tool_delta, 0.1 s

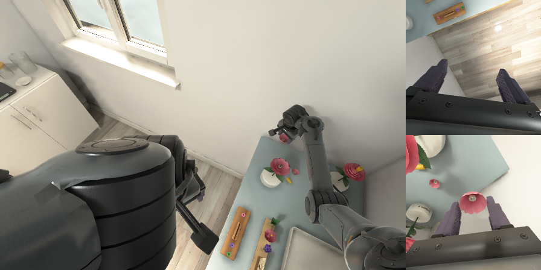R 414 756 495, 23 96 14, -50 0 86, 50. L -56 393 81, 0 100 0, -85 0 -53, 94. Base. Camera 1757, 0 83 56, 100 0 0

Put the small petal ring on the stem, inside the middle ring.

R533465476505500516498 L500500500500500500500 B500500500
